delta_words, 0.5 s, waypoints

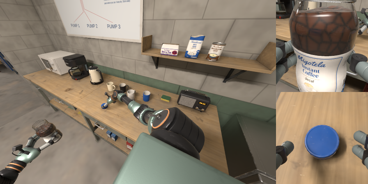R -321 645 662, -68 69 23, 32 -1 95, 88, tips 0 -51 145, 12 54 147, -12 54 147. L -536 537 291, 9 9 99, 100 0 -9, 65, tips 0 41 145, 12 -41 146, -12 -41 146. Camera 699, 0 60 80, 100 0 0

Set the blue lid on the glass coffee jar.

R left 17 down 32 away 5 tipaway 0 close 9t500502500i500493500m500493500 L up 1 tipaway 0 close 15t500465490i500529494m500529494
